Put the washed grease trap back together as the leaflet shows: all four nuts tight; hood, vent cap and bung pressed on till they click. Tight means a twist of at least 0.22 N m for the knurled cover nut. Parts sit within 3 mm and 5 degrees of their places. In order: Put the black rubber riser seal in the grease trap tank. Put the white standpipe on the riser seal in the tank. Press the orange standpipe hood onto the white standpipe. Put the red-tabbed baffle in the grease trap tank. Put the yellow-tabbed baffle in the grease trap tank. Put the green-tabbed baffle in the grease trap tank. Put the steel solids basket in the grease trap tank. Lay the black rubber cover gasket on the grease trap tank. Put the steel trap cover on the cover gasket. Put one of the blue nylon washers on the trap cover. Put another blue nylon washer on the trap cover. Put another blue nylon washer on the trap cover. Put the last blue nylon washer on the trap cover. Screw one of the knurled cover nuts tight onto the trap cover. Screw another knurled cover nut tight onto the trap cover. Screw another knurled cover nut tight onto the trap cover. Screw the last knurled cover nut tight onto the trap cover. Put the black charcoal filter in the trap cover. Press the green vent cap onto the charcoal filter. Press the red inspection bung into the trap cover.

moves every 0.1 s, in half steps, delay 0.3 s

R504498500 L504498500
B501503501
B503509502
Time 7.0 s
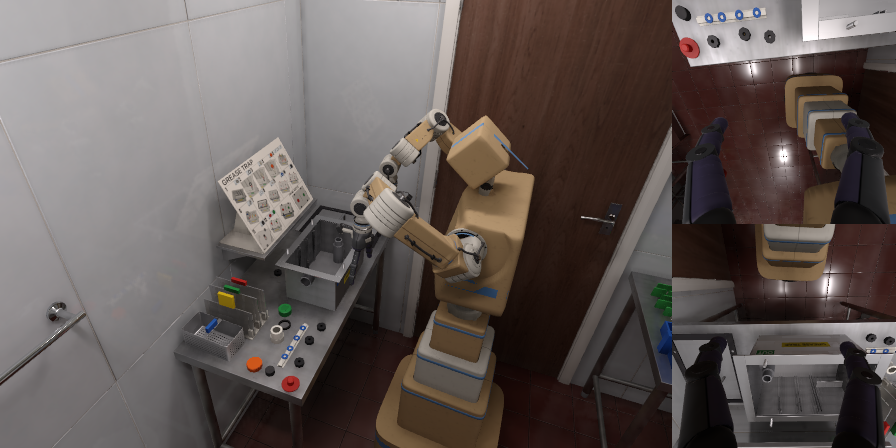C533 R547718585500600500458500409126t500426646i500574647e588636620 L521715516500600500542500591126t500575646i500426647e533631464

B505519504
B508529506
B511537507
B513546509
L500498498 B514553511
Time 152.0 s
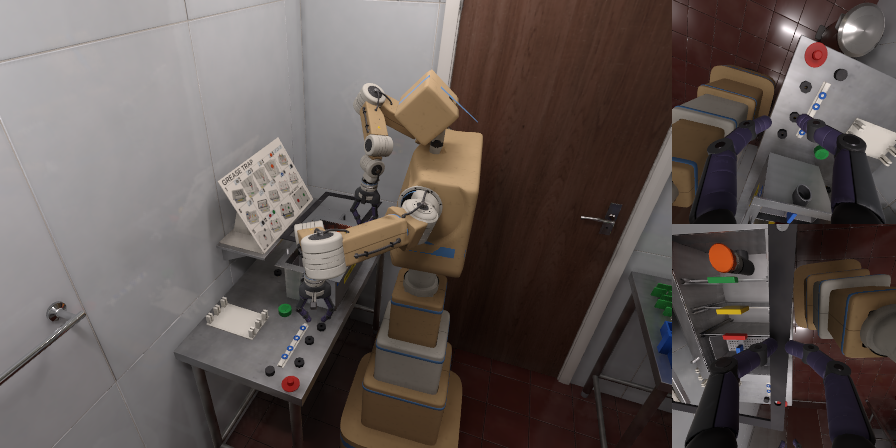C533 R525716577491600504592510461008t500485646i500509644e529616618 L486736480500600500400500497028t500523646i500478647e496640435

hold
hold
hold
hold
hold
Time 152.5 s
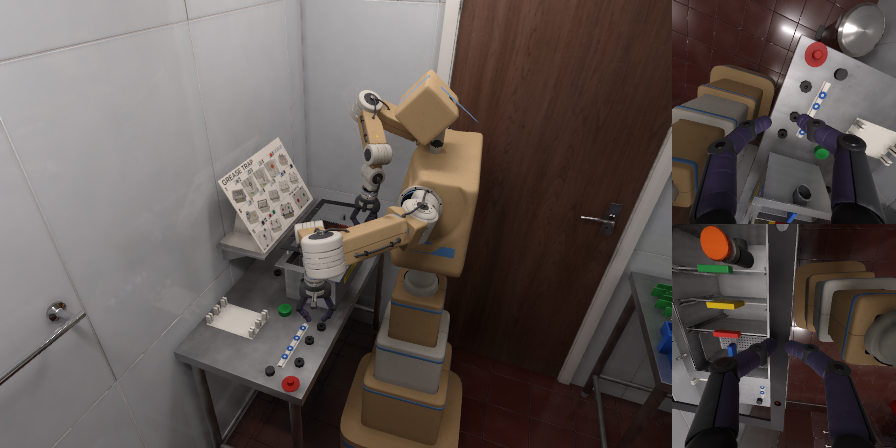C533 R525720576490599504592511463008t500485646i500509644e527619616 L486736481500600500400500497028t500523646i500478647e496640435

R504498504500500502500
hold
hold
hold
R494510503500500504500
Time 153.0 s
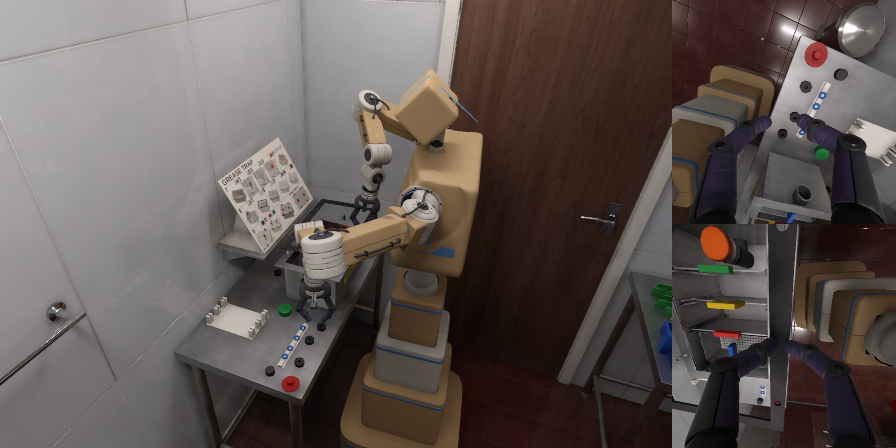C533 R525720576490599504592511463008t500485646i500509644e527619617 L486736481500600500400500497028t500523646i500478647e496640435

R483524508502500504500e492514495
R481532510502500504500
R481532510501500506500
R487536507
R495538506
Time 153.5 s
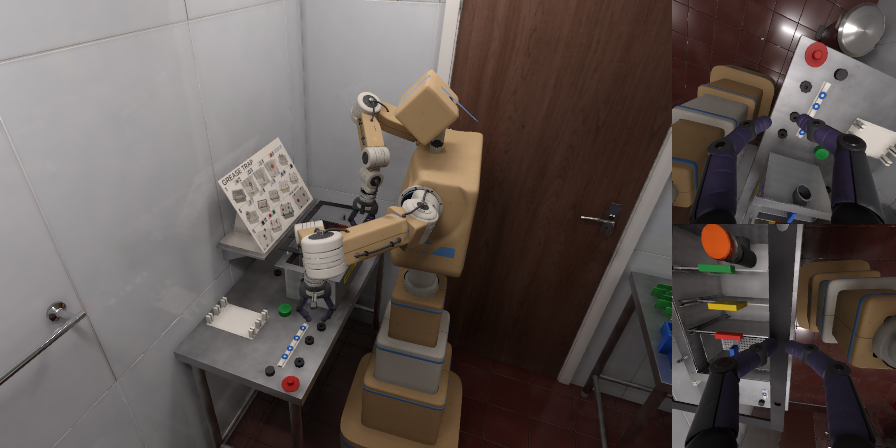C533 R522724577488599504592513463008t500485646i500509644e526621616 L486736481500600500400500497028t500523646i500478647e496640435

R500536504
R502528502
R504516500
hold
hold
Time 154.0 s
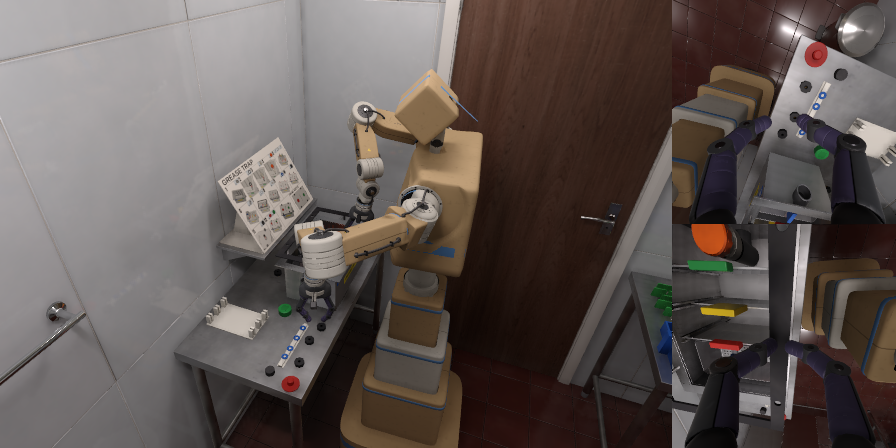C533 R520734578487599505592514463008t500485646i500509644e524629615 L486736481500600500400500497028t500523646i500478647e496640435

R502496502
hold
R502502502502500504500
R504506500
R504508500
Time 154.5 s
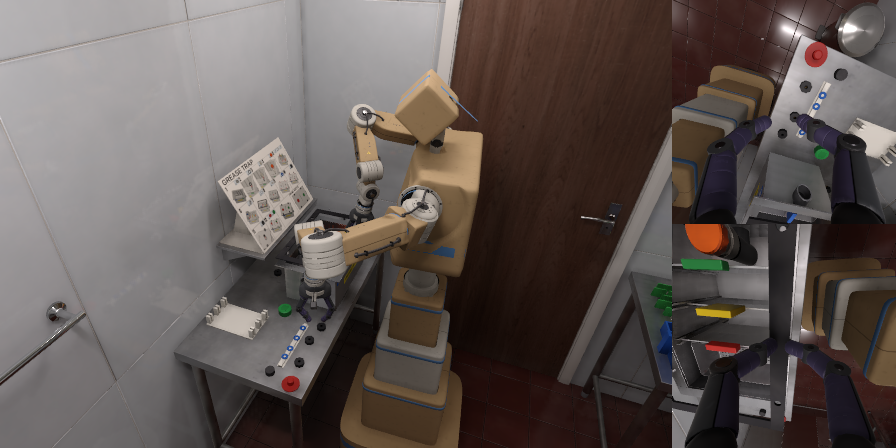C533 R520735579486599505592514463008t500485646i500509644e523630615 L486736481500600500400500497028t500523646i500478647e496640435

R504508500
R502510502500500502500e495522506
R502510502
R502510502
R504508500e498516500
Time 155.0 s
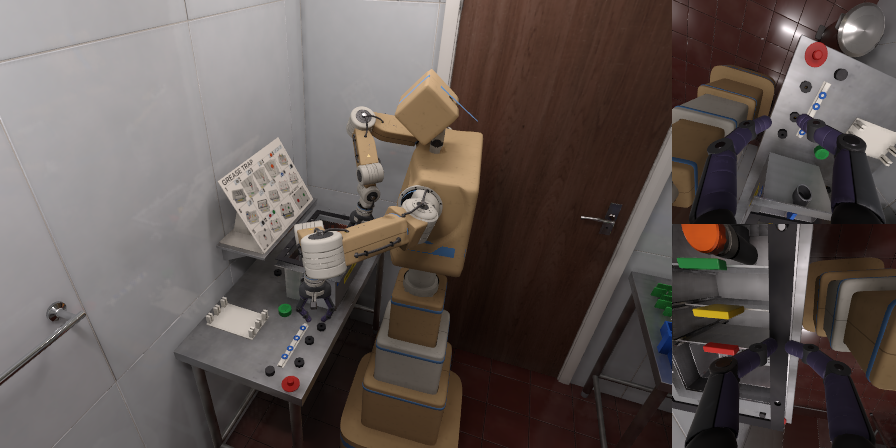C533 R520738578485599505592516464008t500485646i500509644e523633614 L486736481500600500400500497028t500523646i500478647e496640435

R504508500
R504508502
R502508502
R502508502
R502510500
